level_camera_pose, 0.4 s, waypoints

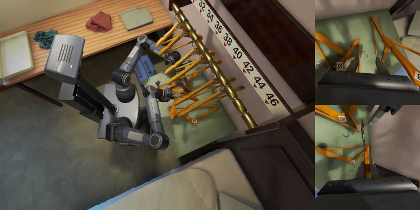R 91 982 385, 81 59 5, 57 -79 22, 14. L 172 1053 547, 41 81 -43, -18 -39 -90, 50. Base. Camera 1966, -4 95 32, 100 4 0
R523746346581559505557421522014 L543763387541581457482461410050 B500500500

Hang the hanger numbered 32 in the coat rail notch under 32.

R518735333578561514563425480000 L536770398549576458467472410050
